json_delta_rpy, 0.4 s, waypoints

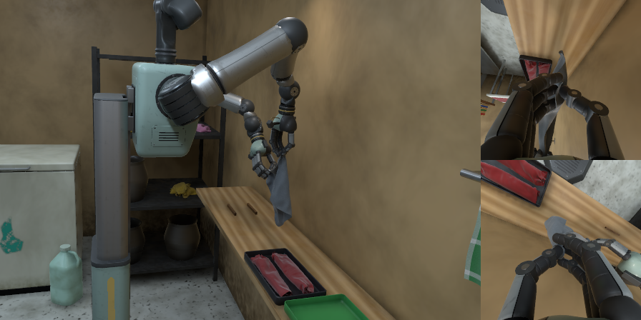R 497 62 380, 0 9 -100, -52 85 8, 0, tips 0 -5 144, 23 -3 144, 0 10 149, -23 0 144. L 509 208 256, 12 -60 -79, 98 17 2, 0, tips 0 6 143, 23 -6 144, 0 -11 147, -23 -6 145. Base. Camera -122 -1311 691, 31 92 -23, 95 -30 6

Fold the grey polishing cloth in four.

{"right": {"position": {"x": 1.5, "y": -3.3, "z": -22.0}, "rotation": {"roll": -0.5, "pitch": -1.2, "yaw": 15.1}, "thumb": {"thumb_x": 0.0, "thumb_y": 7.3, "thumb_z": -3.4}, "index": {"index_x": 0.0, "index_y": 0.3, "index_z": 0.1}, "middle": {"middle_x": 0.0, "middle_y": -11.3, "middle_z": -4.2}, "ring": {"ring_x": 0.0, "ring_y": 0.2, "ring_z": 0.5}}, "left": {"position": {"x": -0.2, "y": 17.9, "z": 7.9}, "rotation": {"roll": 8.2, "pitch": 0.7, "yaw": -2.3}, "thumb": {"thumb_x": 0.0, "thumb_y": -4.2, "thumb_z": -2.1}, "index": {"index_x": 0.0, "index_y": 0.3, "index_z": -0.2}, "middle": {"middle_x": 0.0, "middle_y": 6.6, "middle_z": -2.4}, "ring": {"ring_x": 0.0, "ring_y": -0.2, "ring_z": -0.4}}, "base": {"forward": 0.0, "left": 0.2, "turn_left": 0.0}}
